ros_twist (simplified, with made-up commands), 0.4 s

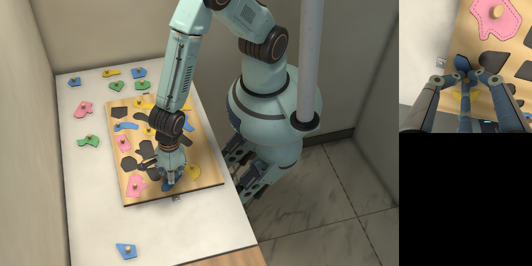R 332 244 35, 0 0 -100, -19 -98 0, 8, tips 0 -10 146, 11 7 146, -12 7 146. Base. Camera 462 1026 1103, -18 -65 -74, -96 27 0

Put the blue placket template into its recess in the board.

twist: {linear: {x: 0.000, y: 0.001, z: -0.010}, angular: {x: 0.00, y: 0.00, z: 0.00}}
gripper: {position: 0.000}
thumb: {thumb_x: 0.000, thumb_y: -0.013, thumb_z: 0.006}
index: {index_x: 0.016, index_y: 0.007, index_z: 0.009}
middle: {middle_x: -0.015, middle_y: 0.010, middle_z: 0.009}
cmd_vel: {linear: {x: 0.000, y: 0.000}, angular: {z: 0.000}}
